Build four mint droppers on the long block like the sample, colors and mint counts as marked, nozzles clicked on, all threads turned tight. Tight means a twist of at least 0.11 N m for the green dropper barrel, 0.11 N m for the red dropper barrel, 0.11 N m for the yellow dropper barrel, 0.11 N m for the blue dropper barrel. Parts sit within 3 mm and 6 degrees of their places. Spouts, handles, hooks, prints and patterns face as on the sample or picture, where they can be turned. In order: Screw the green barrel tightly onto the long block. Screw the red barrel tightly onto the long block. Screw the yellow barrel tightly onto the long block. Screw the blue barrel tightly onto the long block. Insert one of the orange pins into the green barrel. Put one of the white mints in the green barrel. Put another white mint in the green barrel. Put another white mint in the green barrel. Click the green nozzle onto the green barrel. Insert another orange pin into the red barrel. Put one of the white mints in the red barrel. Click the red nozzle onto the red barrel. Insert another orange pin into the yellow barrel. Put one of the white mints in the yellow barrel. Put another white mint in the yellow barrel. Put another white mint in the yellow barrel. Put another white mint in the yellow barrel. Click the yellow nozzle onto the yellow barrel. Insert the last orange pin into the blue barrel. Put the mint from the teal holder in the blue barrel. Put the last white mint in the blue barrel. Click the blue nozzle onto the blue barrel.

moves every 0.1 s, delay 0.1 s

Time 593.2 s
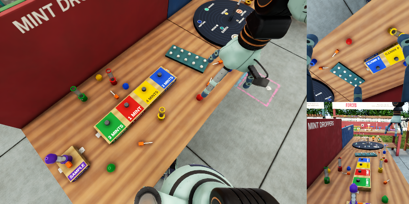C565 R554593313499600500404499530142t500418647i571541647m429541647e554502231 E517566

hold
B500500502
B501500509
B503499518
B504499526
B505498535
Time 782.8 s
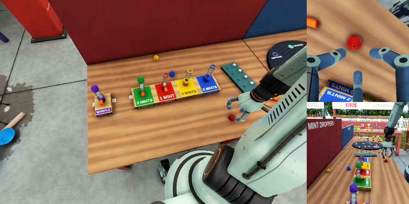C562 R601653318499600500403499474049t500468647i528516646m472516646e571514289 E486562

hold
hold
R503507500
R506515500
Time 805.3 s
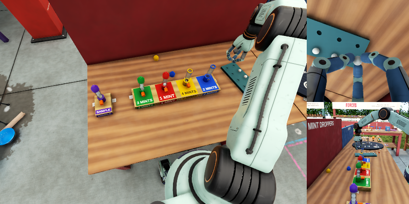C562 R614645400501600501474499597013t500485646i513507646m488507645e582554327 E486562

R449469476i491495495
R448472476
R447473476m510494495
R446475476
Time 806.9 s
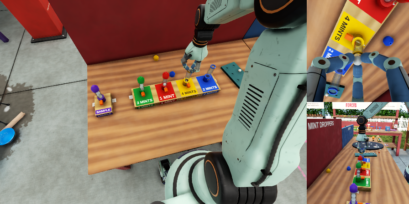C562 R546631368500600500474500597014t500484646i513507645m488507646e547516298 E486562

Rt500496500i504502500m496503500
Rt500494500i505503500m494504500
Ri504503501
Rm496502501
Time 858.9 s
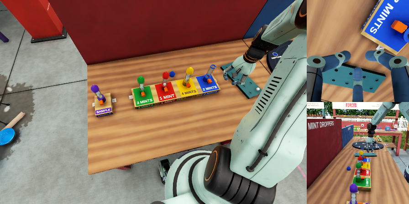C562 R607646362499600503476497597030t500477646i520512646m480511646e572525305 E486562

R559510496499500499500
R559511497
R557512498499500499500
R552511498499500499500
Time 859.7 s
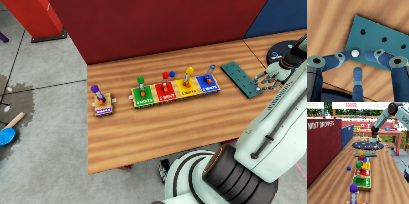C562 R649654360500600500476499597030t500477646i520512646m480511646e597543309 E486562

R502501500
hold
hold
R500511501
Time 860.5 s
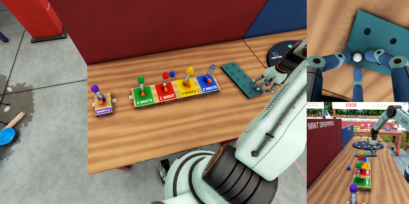C562 R651662361500600499476501597030t500477646i520512646m480511646e600548311 E486562

Rt500504498i495497498m505497498
Rt500504500i497498500m503498500
R500500500t500503501m502499501
Rt500502501i498499501m501499501
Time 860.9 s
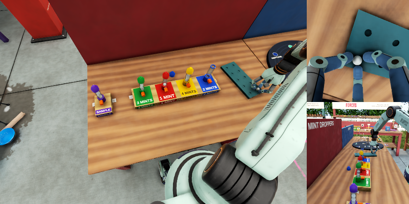C562 R651664361500600499476501597020t500482646i516509646m484509645e601549312 E486562

Rt500504501i497498501m503498501
Rt500504500i497498500m504498500
Rt500501499i499499499m501500499
Rt500503497i496498497m504497497
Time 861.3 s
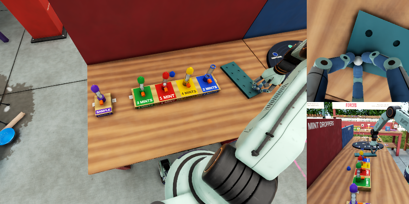C562 R651664361500600499476501597015t500485647i514508647m486508647e601549312 E486562

hold
Rt500504498i495497498m505497498
R500498500t500504499i496498499
R500497500t500503500i497498500m503498499
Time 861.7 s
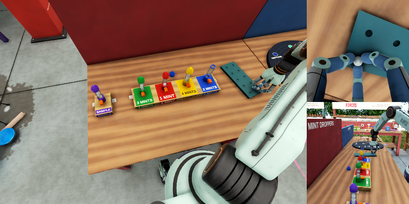C562 R651664361500600499476501597014t500486646i513507645m487508646e601549312 E486562

R500496500i497498499
R500495500t500503499
hold
hold
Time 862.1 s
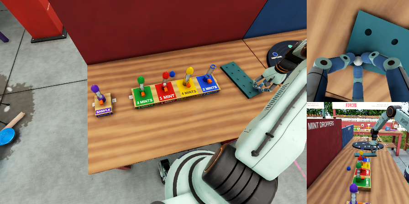C562 R651662361500600499476501597014t500486647i513508646m487508646e601548312 E486562

hold
R498493500
R494484501
R480475504
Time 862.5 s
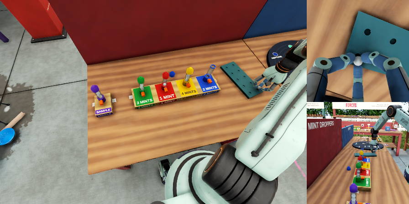C562 R650660361500600499476501597014t500486646i513508646m487508646e600548311 E486562

R466470507
R456468509
R451468510500500500500i496498498m504496498
R449470510t500504498m505496497
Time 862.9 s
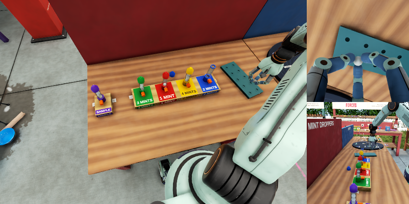C562 R635647364501600500476500597014t500486646i513508646m487508646e590537309 E486562

R448471510i495497497m506496497
R447473510
R447475510500500501500
R445476511
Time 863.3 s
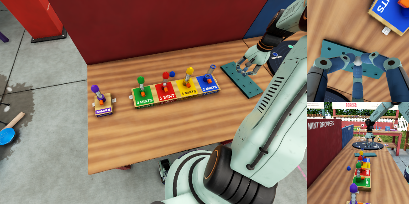C562 R611635368501600500476500597013t500486646i512507646m487507646e575526306 E486562

R446478511
R445481511
R447487511
R459499508i497498498m505497497
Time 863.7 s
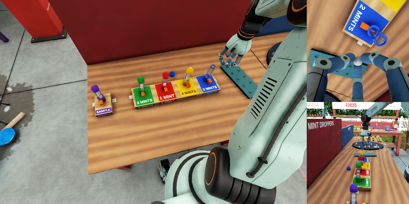C562 R587625373501600500475500597013t500486646i512507646m487507646e563520302 E486562

R472510506i497498499m504497498
R487514503t500503499i498498499m503498499
R497512501t500502499i498499499m502498499
R500508500t500501500i499499500m501499500
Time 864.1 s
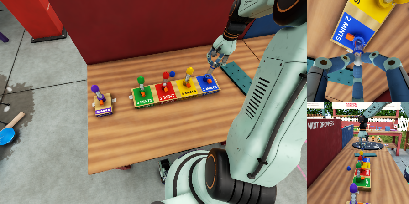C562 R577629375500600500476500597014t500486646i513508646m487508646e558520303 E486562

R500504500t500499500i501500500m499500500
Rt500497500i503502500m497501500
Rt500495499i504503499m496502499
Rt500493500i505503500m495504500
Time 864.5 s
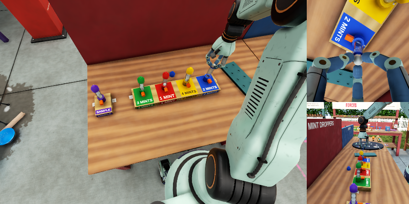C562 R577631375500600500476500597018t500483647i515509646m485508646e559521304 E486562

Rm496503500
Ri503501501
hold
hold
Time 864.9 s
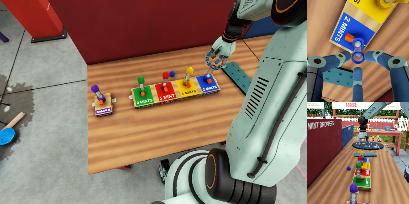C562 R577631375500600500476500597029t500477647i519511646m480511646e559521304 E486562

Ri501501500
hold
R500499500
R502493499500501500500
R505487498500502500500
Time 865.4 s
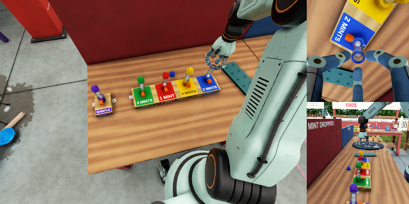C562 R577630375500600500476500597030t500477647i520512646m480511646e559521304 E486562

R520488494500506500500
R537493489500509500500
R549501484500512500500
R556508481500514499500
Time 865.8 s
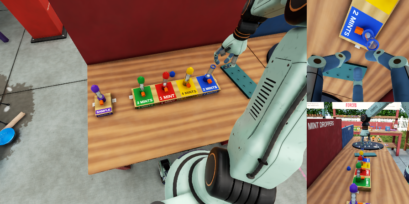C562 R588626371500600500486500599030t500477647i520512646m480511646e562519301 E486562

R558513481500514499500
R556515482500513500500
R556516482500514500500
R557518482500514499500
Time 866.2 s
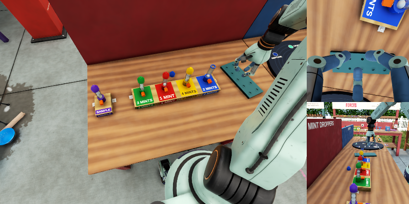C562 R613632363499600500507500600030t500477647i520512646m480511646e572522301 E486562

R556519482500514499500
R555519482500514499500
R555519482500514499500
R556520482500514499500
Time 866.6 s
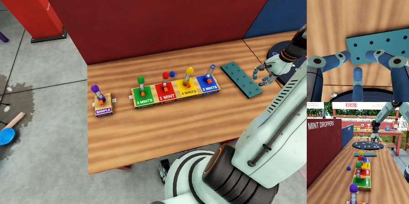C562 R638640355500600500528500596030t500477647i520512646m480511646e586529303 E486562

R556521482500514499500
R555521482500514499500
R554521483500514499500
R552520483500513499500
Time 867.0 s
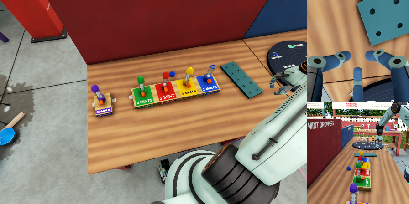C562 R663649347500600500548500588030t500477647i520512646m480511646e602540303 E486562

R543517486500511499500
R531512490500508499500
R520508494500505499500
R512505496500503499500
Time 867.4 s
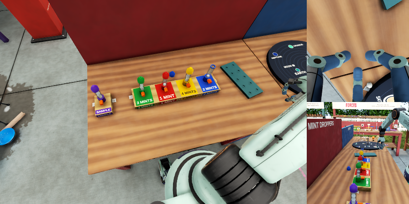C562 R680656342500600500561500579030t500477647i520512646m480511646e614552301 E486562

R507503498
hold
hold
hold
B500499500
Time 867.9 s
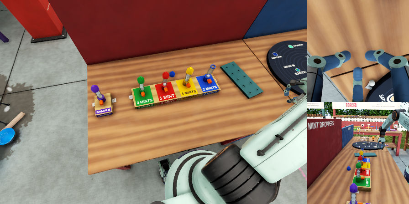C562 R682657341501600500562500578030t500477647i520512646m480511646e617555300 E486562

B500494500
B500486500
B500478500
B500473500
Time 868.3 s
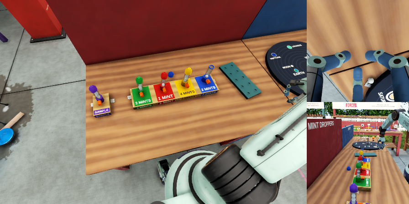C562 R683656341501600500562500578030t500477647i520512646m480511646e616554300 E486562

B499470500
B499468500
B500469500
B500471500
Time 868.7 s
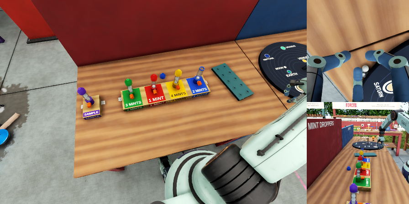C562 R682657341501600500562500578030t500477647i520512646m480511646e615554300 E486562

B500476500
B500482500
B500489500
hold
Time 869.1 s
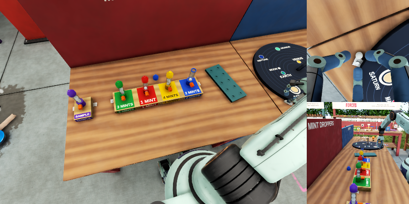C562 R682657341500600500562500578030t500477647i520512646m480511646e615555300 E486562

hold
hold
hold
hold
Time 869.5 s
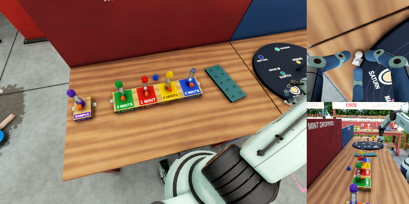C562 R683657341501600500562500578030t500477647i520512646m480511646e617554300 E486562

hold
hold
R501502500t500502500i498499500m501499500
R503506500t500505500i496498500m503498500
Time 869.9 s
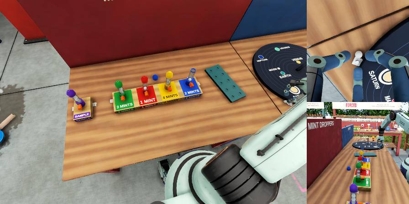C562 R682657341501600500562500578030t500477647i520512646m480511646e617554300 E486562

R504509500t500505500i496498500
R505509500t500505500i496498500m503498500
R505509500t500505500i496497500m503498500
R504508500t500503500i496497500m503498500
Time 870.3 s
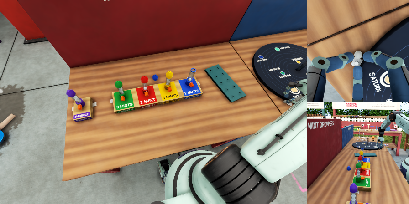C562 R684661341501600500562500578020t500483647i516509647m483509646e618557301 E486562

R503507501i497498500m503498500
R501507501t500502499i498499499m502499499
R499506500t500506498i494497497m506497498
R499503500t500501499i498499499m501500499
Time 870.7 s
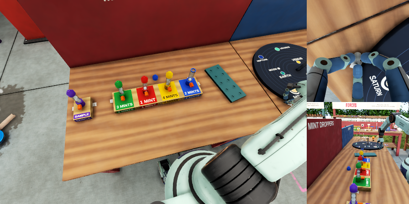C562 R685664341501600500562500578012t500487646i512507646m487507646e619561301 E486562

R498501499t500503499i495497498m504498498
R497501498500500501500t500497502i503501502m499501502
R494500497t500497501i503502502
R492500497t500497501
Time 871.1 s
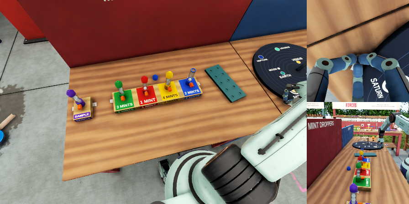C562 R684665341500600500562500578008t500488646i510506645m489507646e619560301 E486562

R490500497
R490500496
R492500496
R493500497
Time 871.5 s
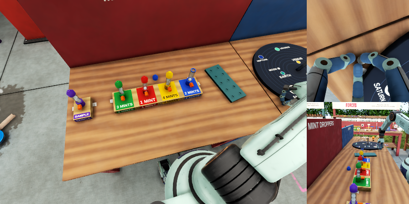C562 R680665339500600500562500578012t500486647i512507647m488507647e617556301 E486562

R495500498
R498500499
R499500499
hold
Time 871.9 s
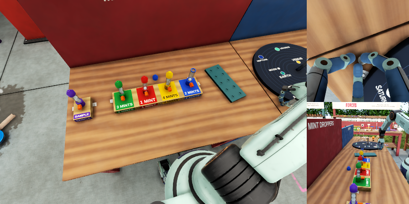C562 R678665338500600500562500578012t500486647i512507647m488507647e616554301 E486562

hold
R500498500t500494500i505503500m495503500
R500497501t500493500i507504500m494503500
R501497501500497500500t500494500
R502499502500494500500
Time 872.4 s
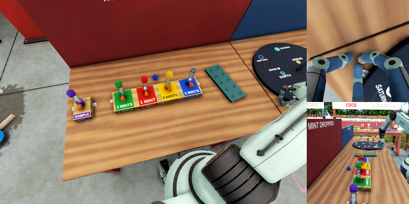C562 R678664338500600500562500578020t500481647i516509646m484509647e616554300 E486562

R503500503500491500500
R504500505500488500500
R503500504500489500500
R502500503500492500500
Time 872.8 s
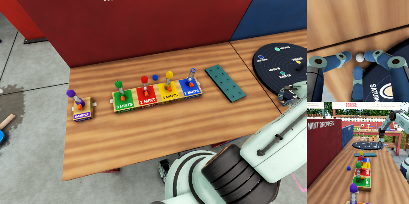C562 R679663340500600500551500586027t500479647i519511647m482510647e617555301 E486562

hold
hold
hold
R500503500501500500500
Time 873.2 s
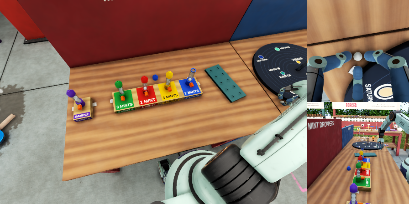C562 R680663340500600500545500589027t500479647i519511647m482510647e617556301 E486562

R500507500
R500508500
R500507500t500505500i496497500m505497500
R500505500
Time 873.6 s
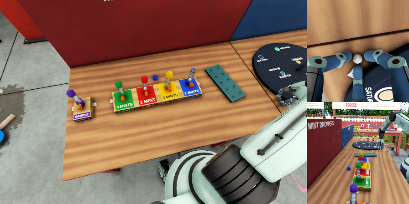C562 R680666341500600501545500589026t500479647i519511647m482510647e617557301 E486562

R500503500t500505500i496497500m505497500
Rt500504500i495498500m504498500
Rt500503499i496498498m504498498
Rt500504498i495497497m506497497
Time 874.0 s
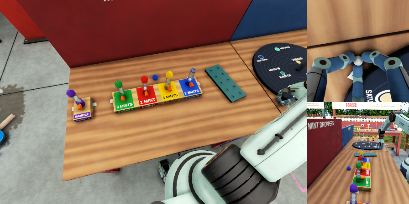C562 R680667341500600501545500589015t500485647i514508647m487508647e618558302 E486562

Rt500503498
Ri496498498
hold
Rm505497497
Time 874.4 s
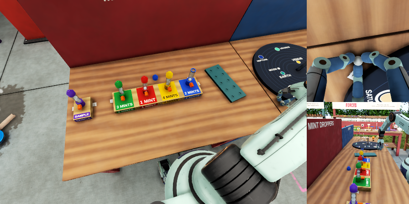C562 R680667341500600501545500589014t500485646i514508646m488507647e618558302 E486562

hold
Rt500504498
R500498500
R500497500
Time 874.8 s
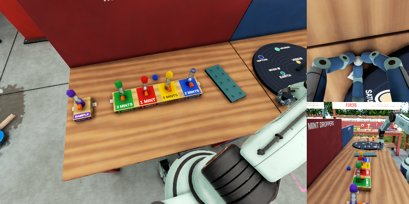C562 R680667341500600501545500589014t500485646i514508646m488507646e618558302 E486562

R500496500
R500495500
hold
hold
